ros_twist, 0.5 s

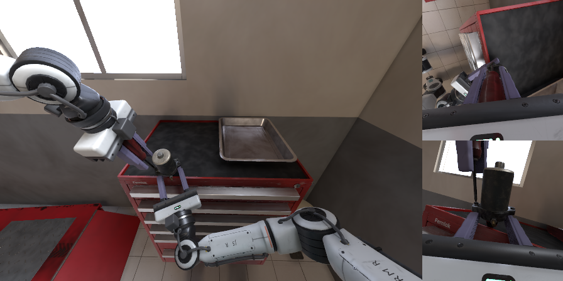R 520 162 35, 86 40 31, 38 -92 13, 55. L 464 203 114, 37 -12 -92, 93 -5 37, 32. Camera 159 2 388, 83 2 -56, 2 -100 0

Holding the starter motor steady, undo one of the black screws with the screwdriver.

right_twist: {linear: {x: -0.002, y: 0.003, z: 0.005}, angular: {x: 0.02, y: 0.00, z: 0.01}}
right_gripper: {position: 0.045}
left_twist: {linear: {x: 0.002, y: -0.001, z: -0.012}, angular: {x: 0.00, y: 0.01, z: 0.00}}
left_gripper: {position: 0.001}
